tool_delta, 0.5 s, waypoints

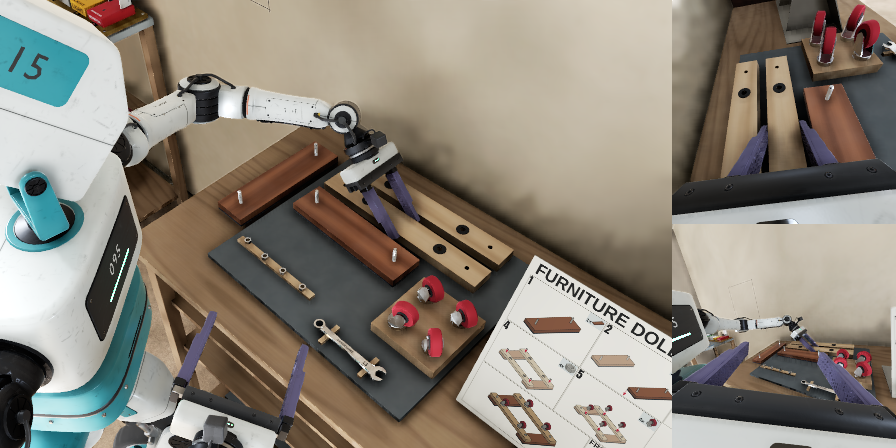R -108 821 550, 19 7 98, 93 29 -20, 128. L 150 1044 987, 49 73 -48, -70 0 -71, 56. Base. Camera 1076, 1 73 69, 100 -1 0

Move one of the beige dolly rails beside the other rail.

L500496499500500500491
